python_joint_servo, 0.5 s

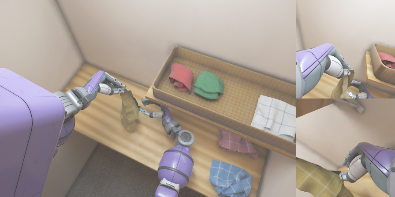R joints 40 2 -8 55 99 -58 -13, 539 30 932, -17 98 -5, 99 17 0, 24, tips 15 28 124, 21 67 125, 4 67 125, -13 67 122. L joints 42 13 -23 137 5 -99 77, 476 64 1136, 43 -56 -71, -84 -53 -9, 0, tips 15 -40 125, 22 -50 126, 4 -48 126, -13 -47 122. Torso joints 505. Base. Camera 183 -213 1748, 42 26 -87, 44 -90 -5
right.servo_j([0.703, 0.039, -0.132, 0.958, 1.729, -1.006, -0.222])
right.gripper.move(0.024)
right.move_thumb(0.015, 0.028, 0.124)
right.move_index(0.021, 0.067, 0.125)
right.move_middle(0.004, 0.067, 0.125)
right.move_ring(-0.013, 0.067, 0.122)
left.servo_j([0.726, 0.228, -0.398, 2.390, 0.080, -1.724, 1.345])
left.gripper.move(0.000)
left.move_thumb(0.015, -0.040, 0.125)
left.move_index(0.022, -0.050, 0.126)
left.move_middle(0.004, -0.048, 0.126)
left.move_ring(-0.013, -0.047, 0.122)
torso.move(0.505)
base.move(0.000, 0.000, 0.000)

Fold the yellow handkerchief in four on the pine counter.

right.servo_j([0.698, 0.028, -0.138, 0.966, 1.721, -0.993, -0.219])
right.gripper.move(0.025)
right.move_thumb(0.015, 0.027, 0.124)
right.move_middle(0.004, 0.066, 0.125)
right.move_ring(-0.013, 0.068, 0.122)
left.move_thumb(0.017, -0.060, 0.117)
left.move_index(0.020, -0.038, 0.121)
left.move_middle(0.005, -0.041, 0.123)
left.move_ring(-0.013, -0.047, 0.121)
